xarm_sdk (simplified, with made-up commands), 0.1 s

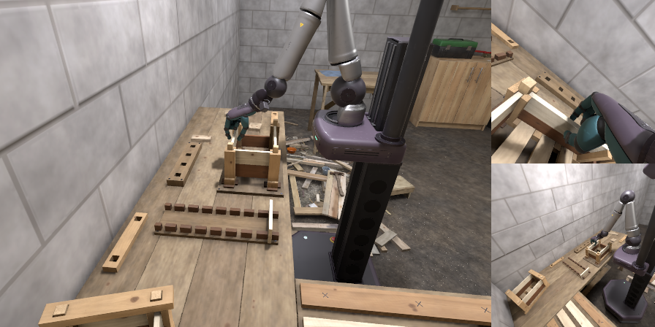R 448 52 130, 12 -4 -99, 99 1 12, 11, tips 15 29 124, 15 65 126, 7 44 69, -10 40 63, -21 39 56. Base. Camera 326 1038 606, 7 -86 -51, -100 -9 3
arm.set_servo_cartesian([447.8, 51.8, 130.0, 173.2, 2.2, 90.2])
arm.set_gripper_position(94)
arm.move_thumb(15.1, 28.7, 124.1)
arm.move_index(15.2, 64.7, 125.7)
arm.move_middle(6.7, 44.1, 68.7)
arm.move_ring(-9.9, 40.4, 63.2)
arm.move_little(-21.5, 39.5, 56.3)
base.move(0.0, 0.0, 0.0)

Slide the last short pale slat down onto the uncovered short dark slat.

arm.set_servo_cartesian([447.7, 51.4, 133.4, 173.2, 2.2, 90.2])
arm.set_gripper_position(86)
arm.move_thumb(15.2, 28.9, 124.1)
arm.move_index(15.1, 64.8, 125.6)
arm.move_middle(6.2, 43.0, 73.4)
arm.move_ring(-9.9, 40.3, 65.1)
arm.move_little(-21.5, 39.5, 58.1)
base.move(0.0, -0.1, 0.0)
